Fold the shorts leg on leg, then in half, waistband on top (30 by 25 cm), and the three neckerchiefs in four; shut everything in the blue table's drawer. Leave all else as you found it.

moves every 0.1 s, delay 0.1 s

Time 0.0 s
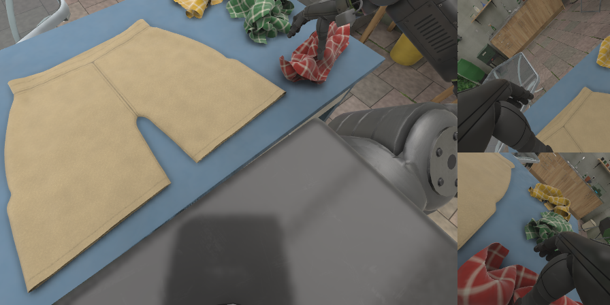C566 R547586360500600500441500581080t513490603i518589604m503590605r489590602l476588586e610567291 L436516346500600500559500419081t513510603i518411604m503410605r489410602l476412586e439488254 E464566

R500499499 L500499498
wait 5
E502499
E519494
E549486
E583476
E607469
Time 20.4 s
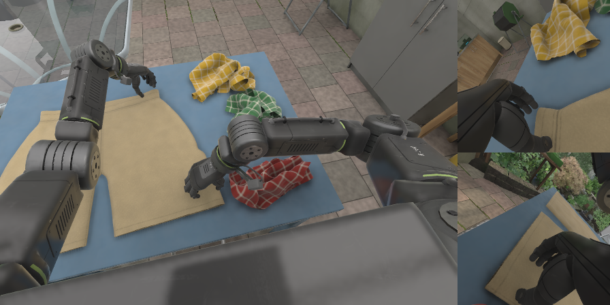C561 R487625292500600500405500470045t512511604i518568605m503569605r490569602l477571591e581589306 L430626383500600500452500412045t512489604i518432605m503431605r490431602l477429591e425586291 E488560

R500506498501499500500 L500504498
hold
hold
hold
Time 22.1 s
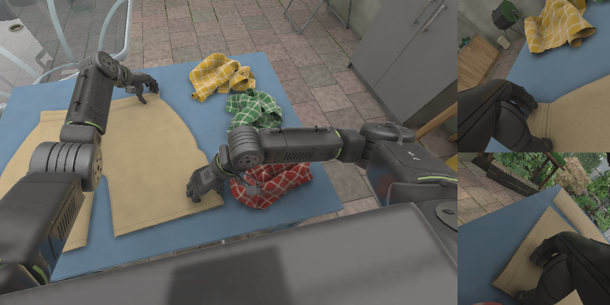C561 R486632292500600500405500469046t512510604i518568605m503569605r490569602l477571591e582592304 L430632383500600500452500412046t512490604i518432605m503431605r490431602l477429591e426586290 E488560

hold
hold
L500500498
L501500498
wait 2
R500501499 L500501498
R500503499 L500502498
L500503498m500500501
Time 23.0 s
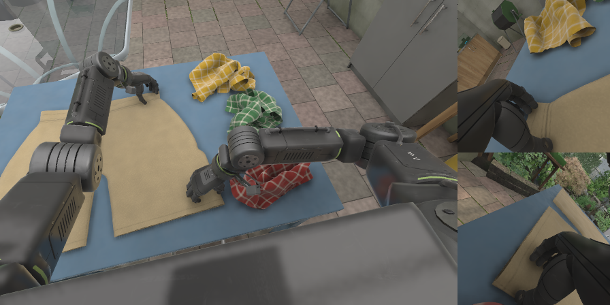C561 R486632292500600500405500469046t512510604i518568605m503569605r490569602l477571591e582592304 L430632383500600500452500412046t512490604i518432605m503431605r490431602l477429591e426587290 E488560

hold
Rm500500501
Ri500501501 Lt501500501i500499501
hold
Rm500501501
Rt500506500i500495500m500495500r500495500l500494500 Lt501495500i500505500m500505500r500505500l500506500
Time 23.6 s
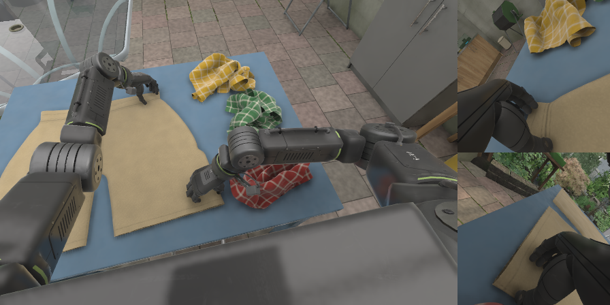C560 R486633292500600500405500469045t512510604i517568606m503568605r490569602l477571591e582592304 L430632384500600500452501412045t512490605i517432606m503431605r490431602l477429591e425587291 E488560

R499502499 L500502497
R498502499i500495500m500495500r500495500l500494500 L499502497i500505500m500505500r500505500l500506500
R498502499t500504500i500494500m500495500r500495500l500494500 L499502496i500506500m500505500r500505500l500506500
R498502499t500504500i500494500m500495500r500495500l500494500 L499502496t500495500i500506500m500505500r500505500l500506500
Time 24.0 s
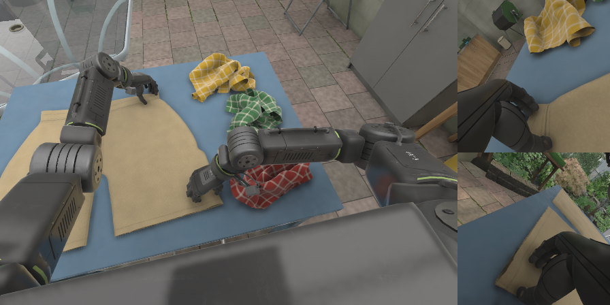C560 R486633292500600500405500469035t512516604i517564606m503564605r490563602l477563591e581592304 L430632383500600500452500412038t512487605i517437606m503436605r490437602l477437591e425587290 E488560

R498502499i500494500m500495500r500495500l500494500 L498502496i500507499m500505500r500505500l500506500
R498503498t500504500i500493500m500495500r500495500l500495500 L498503496t501494499i500507499m500505500r500505500l500505500
R498503498t500504500i500493500m500495500r500495500l500495500 L498503496t501494500i500506500m500505500r500505500l500505500
R498503499t500504500i500492499m500495500r500495500l500495500 L499502496t500494500i500505500m500505500r500505500l500505500
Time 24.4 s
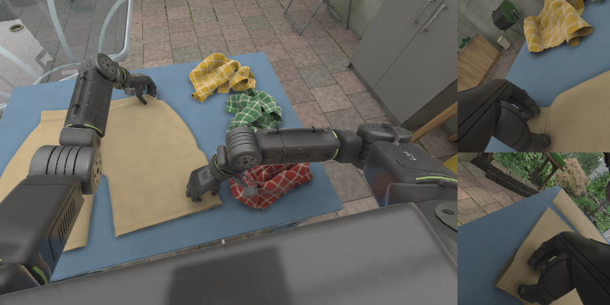C560 R485632292499600500405500469027t512519604i517558606m503559606r490557602l477556591e580593305 L429632382500600500452500412028t512484605i517444605m503442605r490443602l477444591e425588290 E488560

R498503499t500504500i500492499m500494500r500495500l500495500 L499502496t500494500i500505500m500505500r500505500l500504500
R498503499t500505500i500492499m500494500r500495500l500496500 L499502496t500493499i500506499m500505500r500505500l500504500
R498503499t500505500m500494500r500494500l500496500 L499503496t500492499i500506500m500505500r500505500l500504500
R498503499t500506500i500494500m500494500r500494500l500496500 L499502496i500505500m500505500r500506500l500504500
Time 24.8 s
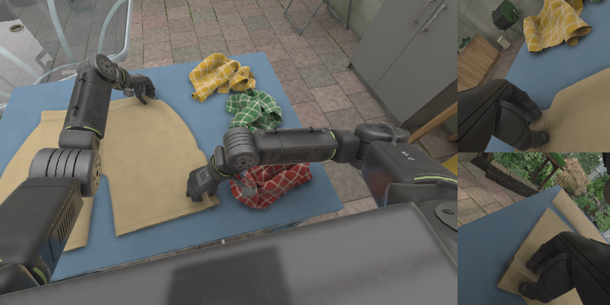C560 R484633291500600500405500469016t512523605i517552606m503553606r490550602l477550591e579593305 L429632381500600500452500412018t512479605i517449605m503448605r490449602l477450591e424589289 E488560

R498503499t500506500i500494500m500494500r500494500l500495500 L498502496t500493500i500505500m500505500r500506500l500504500
R498503499t501506500i500494500m500494500r500494500l500495500 L498503496t501493500i500506500m500505500r500506500l500504500
R498503499t501507499i500493499m500493499r500494500l500495500 L498503496t500493500i500506500m500505500r500506499l500505500
R498503499t501507499i501492498m500493499r500494500l501495500 L499503496t500492499i500507499m500505500r500506499l500505500
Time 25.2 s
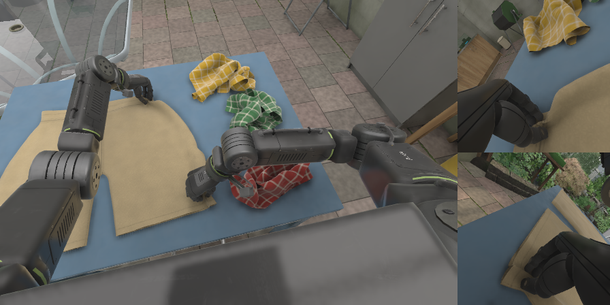C560 R483632291500600500405500469007t512527605i517547606m503548606r489543603l476544592e578594305 L428632381500600500452500412008t512475605i517454606m503453605r489456603l477455592e423590288 E488560

R498503499t501508499i501492498m500499499l501496500 L499503496t500491499i500507498m500505500r500506499l500505500
Rt501503499 L499503496t500496499i500506498m500506500r500504500e495501497
Lm500506500
Rt502514496i498495498m501496499r500499499 Lt501488497i499506498m500502499
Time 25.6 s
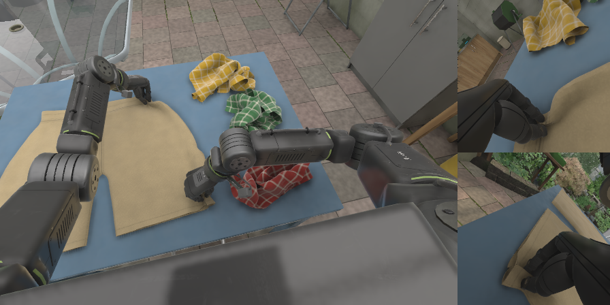C560 R482633291500600500405500469005t512527605i519542606m503547605r489539603l477540592e577594305 L428632380500600500452500412003t513474605i518458605m503459606r489461603l476460592e422591287 E488560

Rt504530488i498487494m501491497 Lt503471488i498514494m501505496
Rt507543475i497479488m501488494 Lt506458476i497522488m501509493
Rt509543471i499477486m501487493 Lt507455471i497524486m501512493
Rt509543471i500476486
